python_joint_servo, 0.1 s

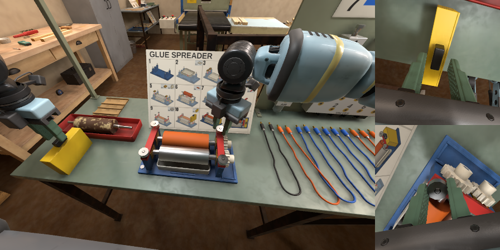R joints 133 22 -98 93 102 -87 113, 514 -69 105, 1 -1 -100, -68 -74 0, 27. L joints 134 79 -93 115 97 -100 35, 419 422 120, -1 1 -100, -1 -100 -1, 32. Torso joints 373. Base. Head 6 46. Camera 206 8 426, 69 7 -72, 10 -100 0
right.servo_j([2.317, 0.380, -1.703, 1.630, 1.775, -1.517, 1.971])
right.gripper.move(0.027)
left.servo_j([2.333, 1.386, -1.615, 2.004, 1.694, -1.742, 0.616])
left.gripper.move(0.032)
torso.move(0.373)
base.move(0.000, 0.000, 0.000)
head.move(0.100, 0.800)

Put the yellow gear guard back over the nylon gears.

right.servo_j([2.318, 0.380, -1.704, 1.629, 1.773, -1.515, 1.975])
right.gripper.move(0.000)
left.servo_j([2.307, 1.394, -1.624, 2.012, 1.674, -1.713, 0.614])
